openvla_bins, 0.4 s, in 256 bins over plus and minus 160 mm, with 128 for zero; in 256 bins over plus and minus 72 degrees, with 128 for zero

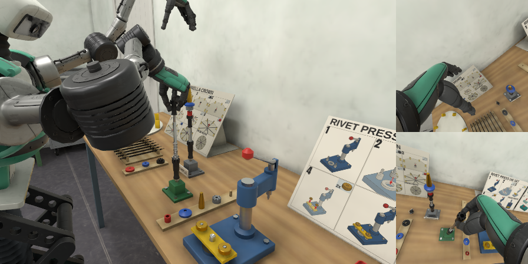R -69 -73 756, -7 81 58, 97 -7 22, 3, tips 16 33 124, 16 58 126, 6 45 63, -11 42 57, -22 41 52. L -70 -385 937, 1 95 32, -90 15 -42, 96, tips 15 12 123, 21 -106 124, 4 -106 125, -13 -107 122, -28 -104 102. Base. Camera 468, -1 -95 -32

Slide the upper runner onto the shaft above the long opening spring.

128 158 138 128 128 128 0 128 128 128 128 129 129 128 128 128 128 128 128 128 128 128 128 128 128 128 128 128 255 128 128 128 128 128 128 128 128 128 128 128 128 128 128 128 128 128 128
